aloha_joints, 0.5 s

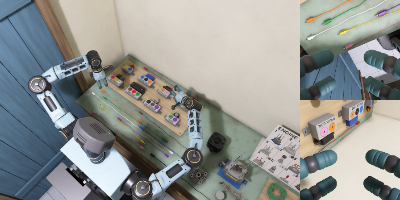R joints 83 24 -85 61 -55 44 114, 660 10 207, 29 79 -53, -3 56 83, 28, tips 19 -21 109, 19 24 110, -19 24 110, -19 -24 110. L joints -11 115 23 108 117 -94 90, 400 373 291, -3 0 -100, -44 -90 1, 30, tips 19 22 110, 19 -24 110, -19 -24 110, -19 24 110. Torso joints 699. Base. Camera -23 -397 1408, 39 35 -85, 63 -78 -3
[-0.189, 2.003, 0.408, 1.878, 2.044, -1.646, 1.565, 0.27, 0.019, 0.022, 0.110, 0.019, -0.024, 0.110, -0.019, -0.024, 0.110, -0.019, 0.024, 0.110, 1.444, 0.421, -1.479, 1.056, -0.952, 0.766, 1.992, 0.25, 0.019, -0.021, 0.109, 0.019, 0.024, 0.110, -0.019, 0.024, 0.110, -0.019, -0.024, 0.110, 0.699, 0.000, 0.000, 0.000]

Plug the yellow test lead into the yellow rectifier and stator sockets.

[-0.240, 1.916, 0.367, 1.894, 1.943, -1.600, 1.277, 0.10, 0.019, 0.012, 0.107, 0.019, -0.012, 0.105, -0.019, -0.012, 0.105, -0.019, 0.011, 0.105, 1.187, 0.414, -1.445, 1.346, -0.897, -0.048, 2.000, 0.09, 0.019, -0.013, 0.108, 0.019, 0.013, 0.108, -0.019, 0.013, 0.108, -0.019, -0.013, 0.108, 0.699, 0.000, 0.000, 0.000]
